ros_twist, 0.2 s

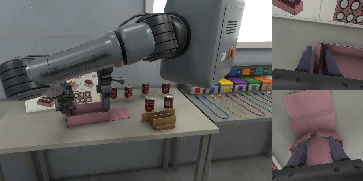R 448 46 67, 0 1 -100, -82 57 0, 53. L 600 188 40, 60 -36 -71, -55 -83 -5, 30. Base. Camera -229 675 511, 56 -74 -36, -79 -61 2

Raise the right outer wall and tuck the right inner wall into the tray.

right_twist: {linear: {x: 0.000, y: 0.000, z: 0.000}, angular: {x: 0.00, y: 0.00, z: 0.00}}
right_gripper: {position: 0.053}
left_twist: {linear: {x: 0.000, y: -0.002, z: -0.003}, angular: {x: -0.06, y: 0.10, z: 0.01}}
left_gripper: {position: 0.027}
cmd_vel: {linear: {x: 0.000, y: 0.000}, angular: {z: 0.00}}
